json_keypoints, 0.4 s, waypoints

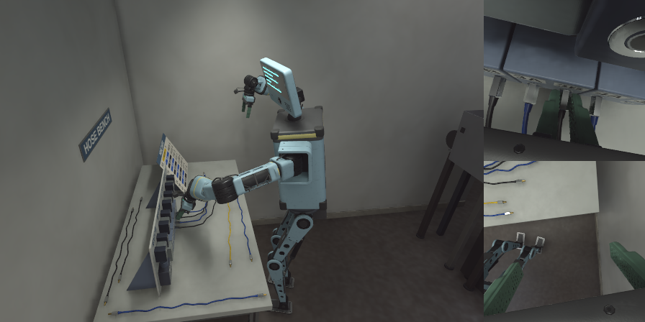R 354 -365 429, 14 7 -99, 44 -90 0, 110. L 571 317 69, 48 19 -86, 35 -94 -1, 14. Base. Camera -14 1429 1085, 19 -85 -49, -98 -22 1
{"right": {"points": [337.2, -373.3, 547.6, 325.1, -307.0, 429.0, 382.6, -423.5, 429.2]}, "left": {"points": [513.4, 294.3, 171.6, 576.7, 300.9, 68.4, 565.1, 332.4, 68.8]}, "base": [0.0, 0.0, 0.000]}

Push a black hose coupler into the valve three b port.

{"right": {"points": [339.4, -372.5, 547.2, 327.1, -306.2, 428.5, 384.6, -422.8, 428.7]}, "left": {"points": [515.8, 295.9, 171.9, 579.1, 309.9, 70.4, 571.8, 329.4, 70.7]}, "base": [0.1, 0.2, 0.000]}
